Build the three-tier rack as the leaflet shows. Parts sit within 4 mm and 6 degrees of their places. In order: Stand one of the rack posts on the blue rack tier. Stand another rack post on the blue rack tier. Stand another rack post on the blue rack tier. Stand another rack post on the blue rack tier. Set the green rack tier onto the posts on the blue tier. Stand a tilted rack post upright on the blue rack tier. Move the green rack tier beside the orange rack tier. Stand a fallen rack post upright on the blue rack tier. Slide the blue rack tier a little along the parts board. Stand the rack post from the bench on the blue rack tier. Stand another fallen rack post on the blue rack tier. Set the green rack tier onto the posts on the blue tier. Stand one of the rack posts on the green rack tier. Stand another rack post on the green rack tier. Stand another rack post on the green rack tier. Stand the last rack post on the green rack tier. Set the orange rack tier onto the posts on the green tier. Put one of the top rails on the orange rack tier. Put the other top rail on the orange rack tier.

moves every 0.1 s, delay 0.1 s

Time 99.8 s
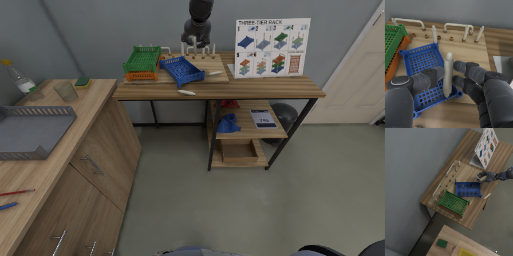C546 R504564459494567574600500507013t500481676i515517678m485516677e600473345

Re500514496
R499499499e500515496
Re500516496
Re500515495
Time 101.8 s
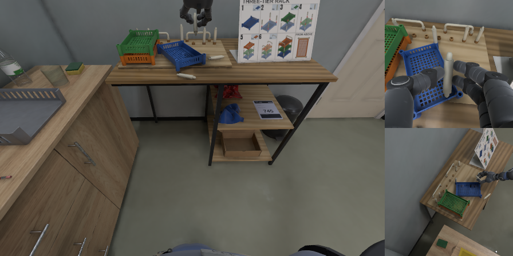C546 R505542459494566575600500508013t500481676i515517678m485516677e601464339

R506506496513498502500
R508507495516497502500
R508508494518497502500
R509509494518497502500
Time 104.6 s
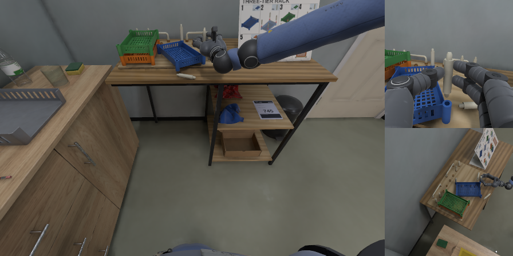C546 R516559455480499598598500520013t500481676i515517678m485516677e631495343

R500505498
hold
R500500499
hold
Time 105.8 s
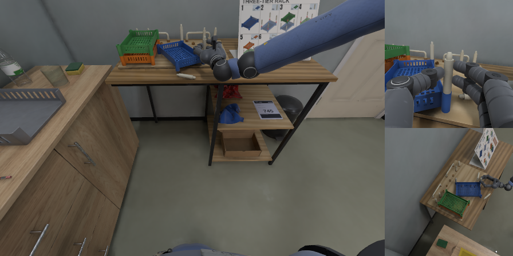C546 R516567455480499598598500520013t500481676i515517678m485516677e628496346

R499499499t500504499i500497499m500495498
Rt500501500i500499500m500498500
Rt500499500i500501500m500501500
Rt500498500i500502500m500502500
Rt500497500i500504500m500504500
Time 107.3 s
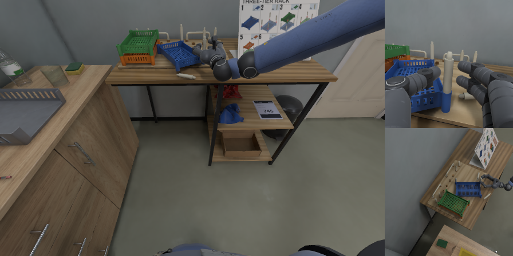C546 R516567455480499598598500520029t500474676i515525678m485525678e628496346

R502492481t500485500i500515500m500515500
R503482476497499499500t500478500i500522500m500522500
R503475476494498498500t500474500i500526500m500526500e535499474
R503471483492497497500t500473500i500527500m500527500e526488473
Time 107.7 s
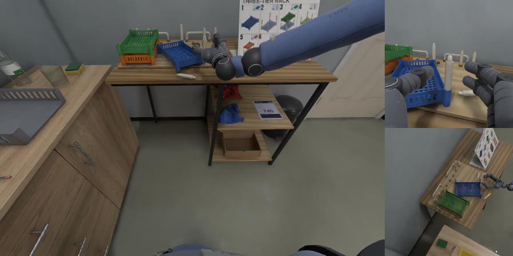C546 R518562447479502598598500521063t500456676i515542678m485542678e633494342

R500471493491497496500t500476500i500528500m500528500e513481478
R499472499491497496500t500473500i500523500m500526500e507480482
R497472501489497496500t500472500i500522501m500527500e504483485
R493470504486496495500t500480500m500518500e497480487
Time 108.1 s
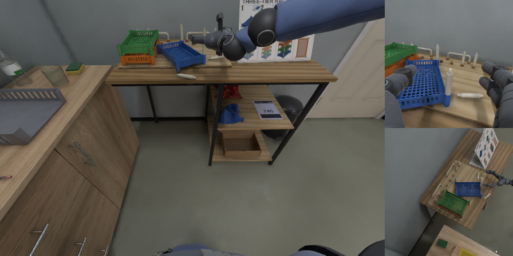C546 R518551444474515596596498526129t500423677i515574679m485576679e640488332

R485471509484496494500t500492500i500511500m500510500e485474493
R476476515483495493500t500497500i500507499m500503500e472471501
R468485520483495493500
R464491523483495493500t500499499
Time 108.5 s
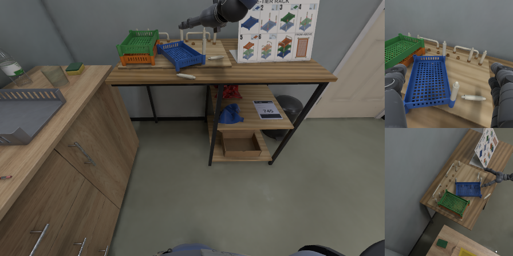C546 R510541450470538587594496534152t500408677i515589679m485591678e634477329

R462494524483495494500
R461495525484495494500
R463498526484495494500
R467503527484495493500e444497524
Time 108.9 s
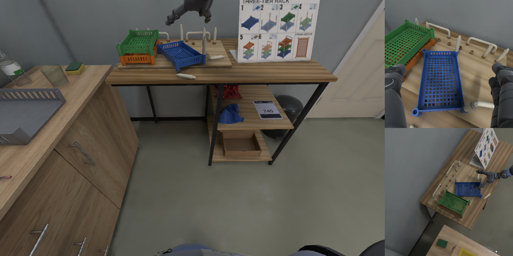C546 R494540460468561573591497542152t500408676i515591678m485591678e615470337

R474511525485495494500e449502523
R482518523487496495500
R491520519490497496500
R496518514493498497500
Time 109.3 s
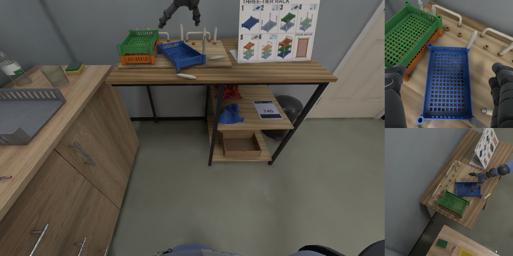C546 R485547470470577556588500548152t500408676i515591678m485591678e593470346

R499511508496499498500
hold
hold
R499498499
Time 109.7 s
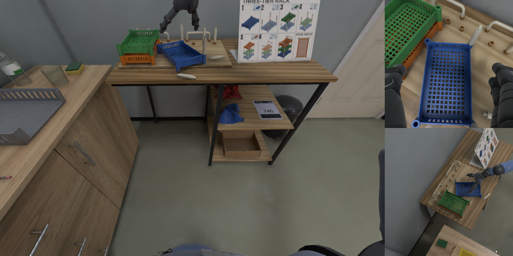C546 R485552473471581551587500550152t500408676i515591678m485591678e587473350

hold
hold
hold
R500498499
hold
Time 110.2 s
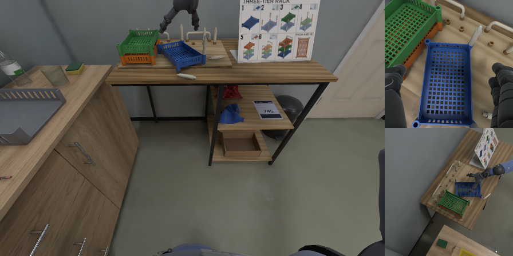C546 R484552474471581551587500550152t500408676i515591678m485591678e586473350

R500499499
hold
hold
R499508499
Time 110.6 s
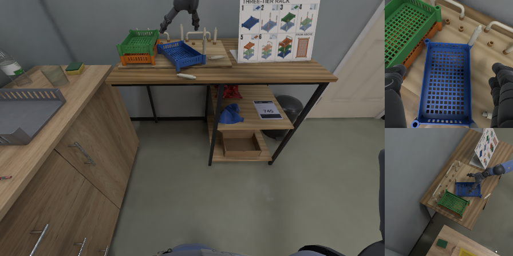C546 R485552474471581551587500550152t500408676i515591678m485591678e587473350

R499519499500499500500
R499531499
R498536499
R498535498
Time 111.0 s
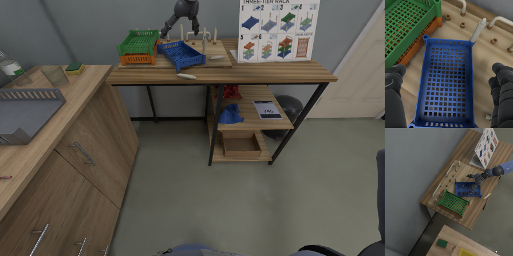C546 R485559474470581551586500550152t500408676i515591678m485591678e588477352

R498529499
R499524498
R499521498t500505501i500496500m500495500
R499519498t500506501i500495500
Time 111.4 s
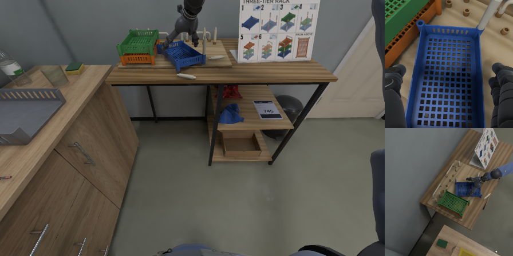C546 R484573474470581551586500550152t500408676i515591678m485591678e589483356

R499516499t500505500
R499508499t500504499i500496499m500497499
Rt500498500i500496500m500501500
R499500499t500500501i500501500m500499500
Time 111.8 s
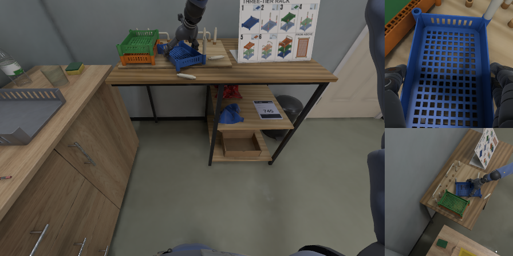C546 R484580474470581551586500550151t500413676i515585678m485587678e590486357

Rt500511504i500494503m500492503
Rt500524505i500486504m500483504
Rt500531506i500477505m500477506
Rm500477505
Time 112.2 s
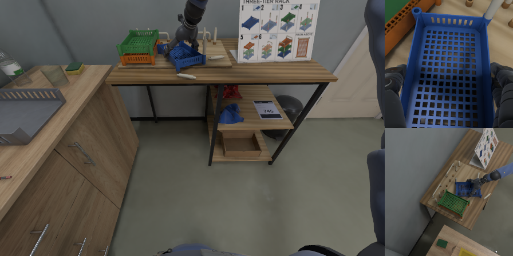C546 R484580474470581551586500550147t500415677i515584679m485585678e590487358

Ri500476504
R499498499
R499495500500501500500t500528505i500477504
R499491500500502500500
R498491502501505500500
R497494504501508500500
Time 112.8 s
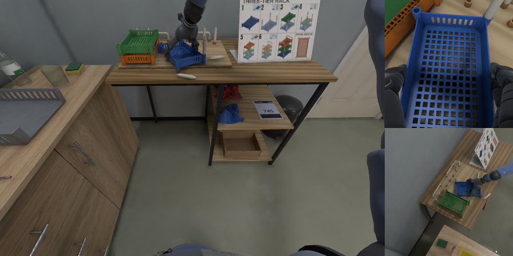C546 R484579474471581551587501549146t500415677i515583679m485584678e589486357

R496498507500510500500
R496498509500512500500
R497499508500512499500
R496498508501512499500t500527505i500479505m500480505e474501505
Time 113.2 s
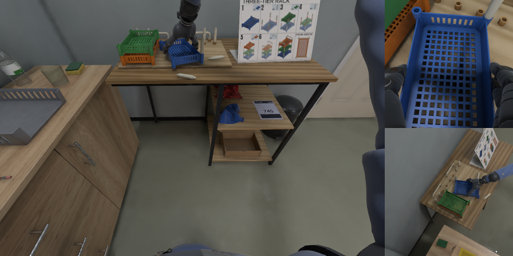C546 R484578477478581554593501536146t500415677i515583679m485584678e583486359

R496498508501513500500e473502505
R496497508501513500500
R496498508500512499500
R497499508500511499500
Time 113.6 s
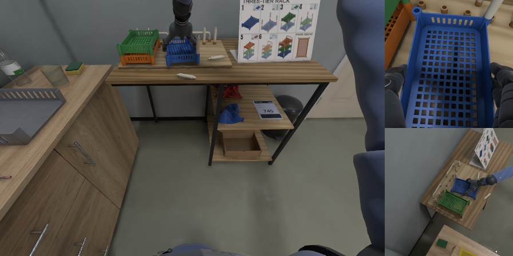C546 R483578481488581558598501518146t500416677i515584679m485584678e573486360

R497499506500509499500i500477504m500479505
R498500504501506499500
R499502501501503500500
R500505499
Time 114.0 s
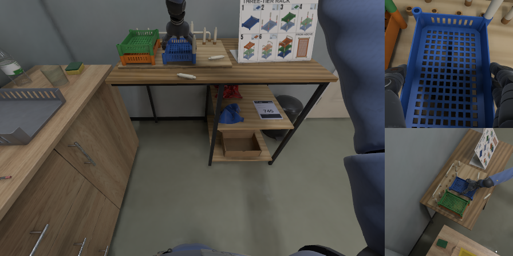C546 R482579484497581558600500505146t500415677i515583679m485584678e564487361

hold
hold
hold
Rt500526505i500479505
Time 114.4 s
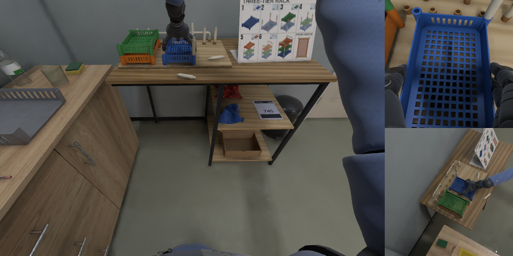C546 R482580484497581559600500504146t500415677i515583679m485584678e564488362

Rt500519504i500484504m500485504
Rt500506502i500495502m500495502
Rt500499500i500501500m500501500
Rt500498500i500502500m500502500
Rt500498500i500503500m500502500
Rt500497501i500504500m500503501
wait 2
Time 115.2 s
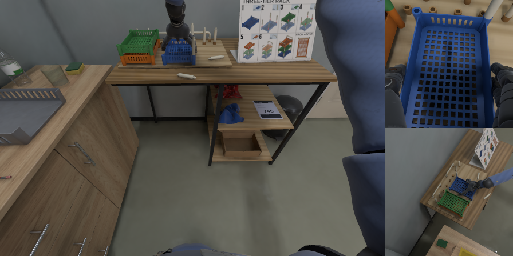C546 R482580484497581559600500504152t500409677i515589678m485590678e564488362

hold
hold
R499489499m500498501
R499477499
R499464499
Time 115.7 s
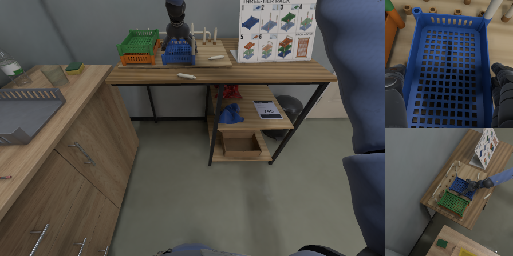C546 R482579484497581559600500504152t500409677i515589678m485590678e564487361

R499456499m500500499
R499451495499498499500t500499499i500501500m500501499
R499451489498495498500
R500463479495490496500
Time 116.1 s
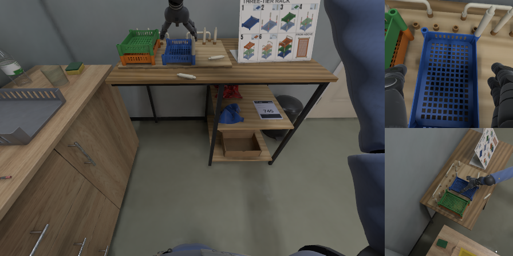C546 R482562484497581558600500506152t500409677i515590678m485589678e563480357

R501476470493486495500t500504500i500496500m500496500
R501485467492485494500t500512500i500488500m500488500
R501486466492484494500t500512500m500488500
R500485466492484494500t500510499i500490499m500489499
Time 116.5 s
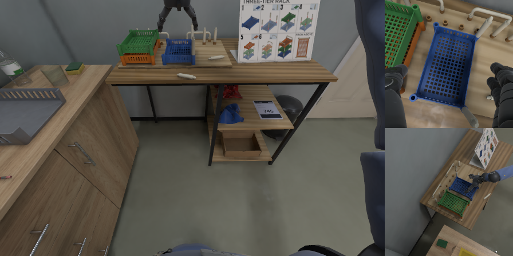C546 R483551473493586551597495524149t500413677i515585679m485585679e567471351

R501486466492484495500t500507499i500490499m500489499
R501488466492484495500t500506500i500489500m500489500e502486489
R502492467491484494500t500506500i500488500m500488500
R503495468491484494500t500507500i500488500m500487500
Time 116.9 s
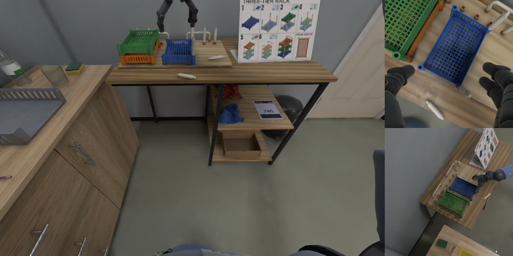C546 R483545458489591539588491547122t500425677i515571678m485569678e571463346

R504499468491483494500t500507500i500488500m500488500
R506503468492483494500t500508500i500488500m500488500
R507505469492484494500t500508500i500488500m500488500
R507507469491484494500t500509500i500488500m500488500
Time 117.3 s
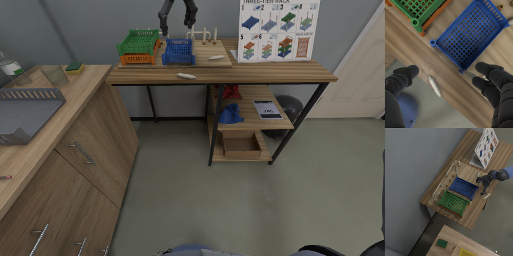C546 R485545445489596526573490568100t500434677i515557678m485555678e572458341

R507507470491484494500t500509500i500488500m500488500
R506512471492484494500t500510500i500488500m500488500
R506518473492484494500t500510500i500488500m500488500
R504530478492485495500t500511500i500488500m500488500
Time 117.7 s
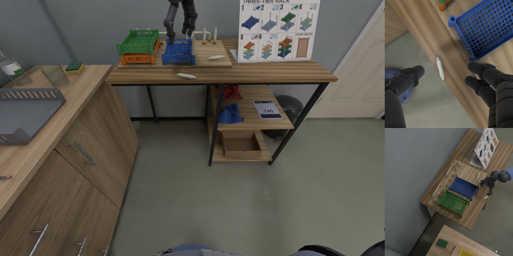C546 R489549432493599513554493584075t500445677i515542678m485541678e571455338

R502541485493487495500t500512500i500488500m500488500e484505507
R501545493494490496500t500512500i500495500m500495500e480505507
R499539497496493497500t500512500i500495500m500496500e482507508
R500530499498496498500t500512500i500496500m500498500e489508508
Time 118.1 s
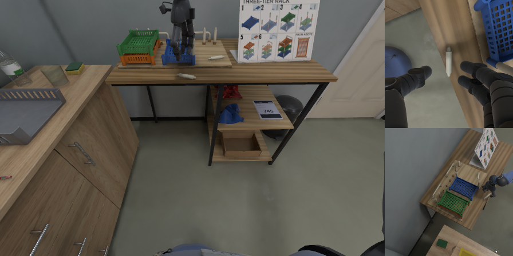C546 R490565425499600502536499593048t500458677i515529678m485528678e566456339

R500521499499497499500t500501500i500499500m500499500e492507507
R500510500t500506498i500493498m500494498e496505504
Rt500504500i500499500m500499500e499504503
R499498499
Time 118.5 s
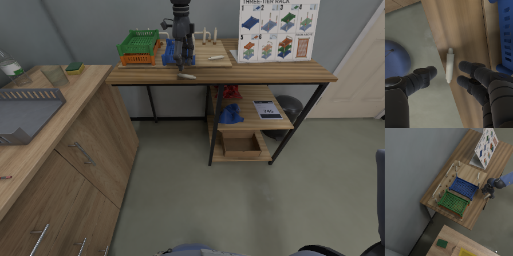C546 R491575425501600499532501595037t500466676i515526678m485526678e562458341

Rt500503501
R499500499t500505498i500496499m500497499
R499508500501500501500t500502500i500501500m500501500
R500515500i500501500
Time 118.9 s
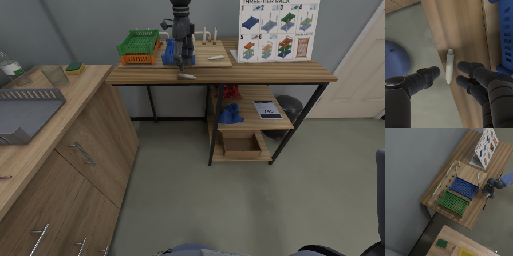C546 R491576425500600500532500595028t500474676i515524678m485524677e563458341

R500517500501500501500t500499501m500502501
R499514500
R499512499
R499511499
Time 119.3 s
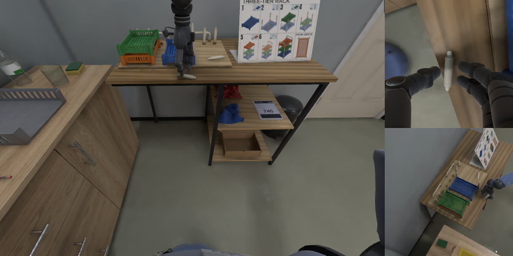C546 R491583426499600501532500595030t500473677i515525678m485526678e565461344

R499510499
R499509498
R499505498
R499501499
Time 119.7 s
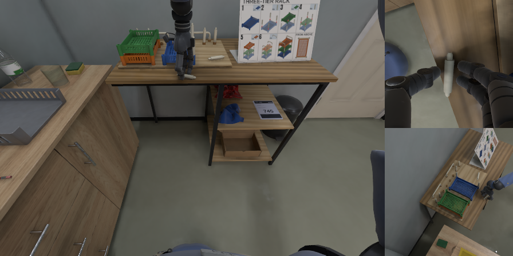C546 R491588426499600501532500595030t500473677i515525678m485526678e566463346

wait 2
Rt500504500i500496500m500496500
Rt500512500i500489500m500488500
Ri500489500m500488500
Rt500502499i500498499m500498499
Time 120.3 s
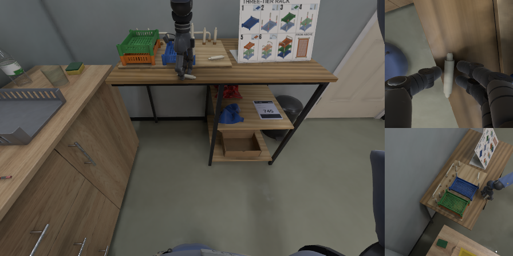C546 R491588426499600501532500595022t500477677i515522678m485522678e566464346

Rt500504498i500497499m500497498
Rt500507497i500496498m500495498
hold
Ri500495499
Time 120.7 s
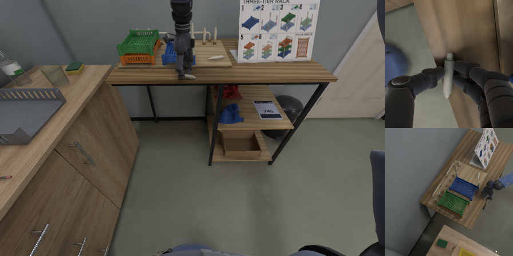C546 R491588426499600501532500595013t500482676i515518678m485517678e566464346

Rt500506498m500494498
hold
Rt500507498i500494498
hold
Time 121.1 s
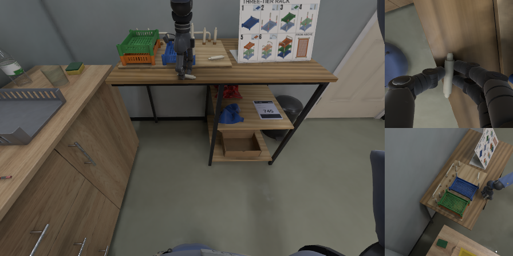C546 R491588426499600501532500595012t500482676i515517678m485517678e566464346

R499496499
R499493499
R499491499
R499490499
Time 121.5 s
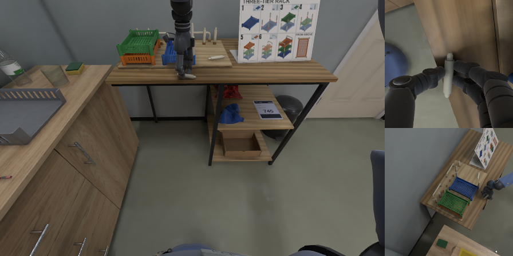C546 R491587426499600501532500595012t500482676i515517678m485517678e566463346

R499489499
R499488499
R499486499
R499486499
